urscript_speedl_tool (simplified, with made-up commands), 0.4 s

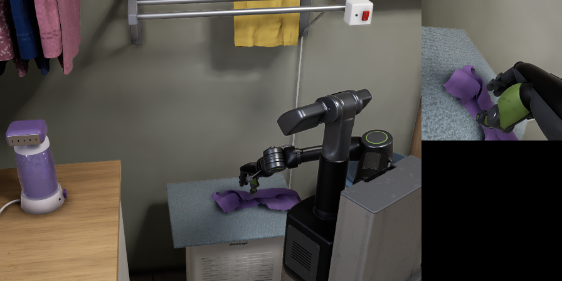R 121 1021 1461, -3 100 9, -46 -10 88, 39, tips 16 22 113, 25 77 114, 7 78 114, -12 46 64, -26 44 58. Camera 1149, 0 50 87, 100 1 0

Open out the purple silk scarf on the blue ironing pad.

speedl(in_tool([0.071, 0.055, 0.029, -0.18, -0.15, 0.63]), a=5)
rq_move(135)
set_thumb([0.000, 0.000, 0.000])
set_index([0.000, 0.000, 0.000])
set_middle([0.000, 0.000, 0.000])
set_ring([0.000, 0.000, 0.000])
set_little([0.000, 0.000, 0.000])
